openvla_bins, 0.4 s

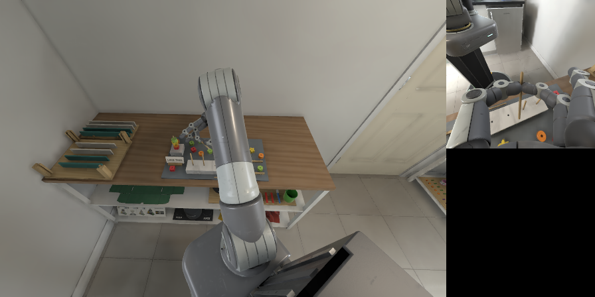R -88 -23 759, -36 92 -17, -91 -31 27, 0, tips 0 -10 157, 30 101 174, 0 11 160, -30 100 174. Base. Head -33 49. Camera 788, 0 -66 -75

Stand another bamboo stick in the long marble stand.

148 122 131 105 150 176 0 128 129 128 128 128 128 128 129 129 128 128 128 128 128 128 128 128
